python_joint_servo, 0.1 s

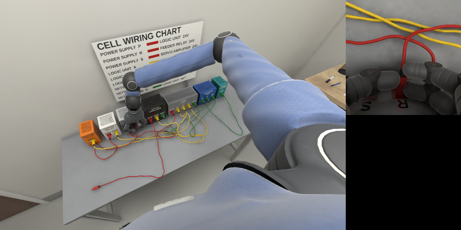R joints 80 31 -104 106 -64 -15 71, 682 -41 49, 6 16 -99, -2 99 16, 3, tips 0 -16 159, 15 8 160, -15 11 161. Torso joints 840. Base. Head -26 52. Camera 126 -39 829, 56 -27 -79, -44 -90 0
arm.servo_j([1.389, 0.541, -1.812, 1.854, -1.115, -0.257, 1.239])
arm.gripper.move(0.003)
arm.move_thumb(0.000, -0.016, 0.159)
arm.move_index(0.015, 0.008, 0.160)
arm.move_middle(-0.015, 0.011, 0.161)
torso.move(0.840)
base.move(0.000, 0.000, 0.000)
head.move(-0.451, 0.899)

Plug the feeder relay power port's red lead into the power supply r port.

arm.servo_j([1.389, 0.540, -1.814, 1.852, -1.112, -0.255, 1.236])
arm.gripper.move(0.015)
arm.move_thumb(0.000, -0.020, 0.159)
arm.move_index(0.015, 0.019, 0.160)
arm.move_middle(-0.015, 0.018, 0.160)
head.move(-0.452, 0.899)
